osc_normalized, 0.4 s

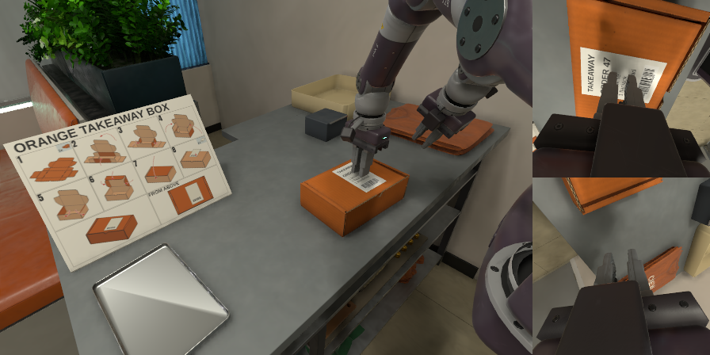R 416 -231 161, 43 -23 -87, 90 1 44, 20. L 483 -93 95, 2 0 -100, -100 -1 -2, 14. Base. Camera 90 428 498, 71 -43 -56, -55 -83 -7

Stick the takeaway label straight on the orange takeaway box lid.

[0.023, -0.137, 0.012, -0.033, 0.053, -0.017, 0.57, 0.000, -0.001, -0.015, 0.000, 0.000, 0.000, 0.70, 0.000, 0.000, 0.000]
